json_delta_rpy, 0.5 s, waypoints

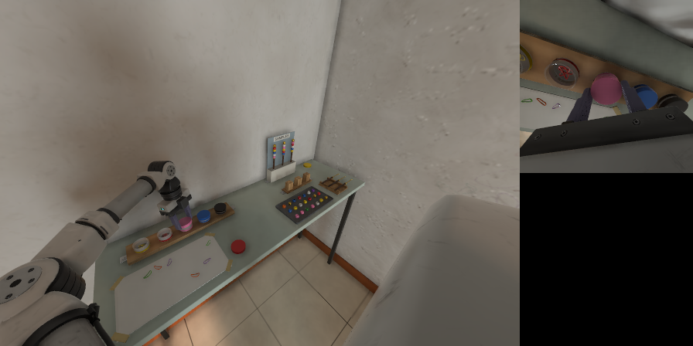R 809 -128 44, -11 -6 -99, 53 -85 0, 52. Base. Camera 241 -56 552, 67 -54 -51, -62 -78 0

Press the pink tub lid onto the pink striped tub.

{"arm": {"position": {"x": -1.2, "y": -1.6, "z": -4.0}, "rotation": {"roll": 3.5, "pitch": -6.0, "yaw": -0.2}, "grip": 0.38}, "base": {"forward": -0.1, "left": 0.1, "turn_left": 0.0}}
